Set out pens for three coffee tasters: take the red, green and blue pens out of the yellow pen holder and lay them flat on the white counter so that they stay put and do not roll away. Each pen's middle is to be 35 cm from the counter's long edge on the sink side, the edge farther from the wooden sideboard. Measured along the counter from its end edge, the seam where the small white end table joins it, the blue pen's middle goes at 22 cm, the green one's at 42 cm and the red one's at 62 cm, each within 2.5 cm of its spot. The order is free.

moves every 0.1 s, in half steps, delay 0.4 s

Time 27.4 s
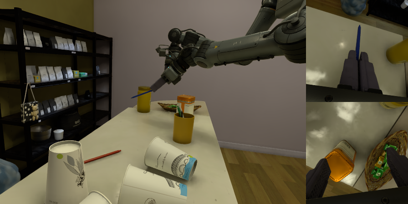C511 R525520505497599490456507589094e613483509 L498529464434569530527484595007e584479369

L491512512500502500500
hold
hold
L502516499
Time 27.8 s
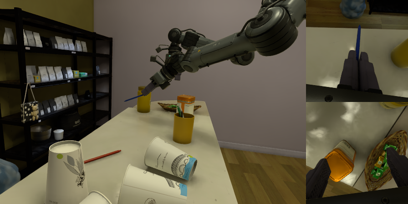C511 R525520505497599491456507589094e613484509 L490536474433569528539500592007e573475384

L504534499
L509550498
L510558494
L514558493
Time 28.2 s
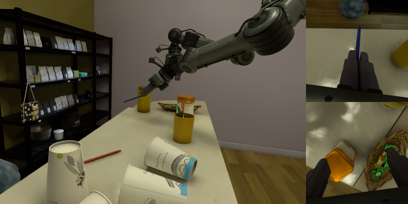C511 R525520505497599490456507589094e613484509 L489537475434569528539500592007e572474386

L519552493
L519546493
L514540493
L512536495
